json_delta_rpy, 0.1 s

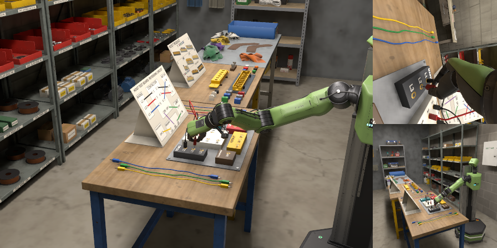R 421 -663 887, -51 -36 -78, 59 -81 -1, 2, tips 17 34 125, 16 58 125, 7 45 63, -10 43 56. Base. Camera 1854 181 1676, -78 -48 -40, -53 85 1

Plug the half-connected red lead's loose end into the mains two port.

{"arm": {"position": {"x": -1.5, "y": -1.8, "z": -1.9}, "rotation": {"roll": 0.6, "pitch": 0.9, "yaw": 0.5}, "grip": 0.00}}
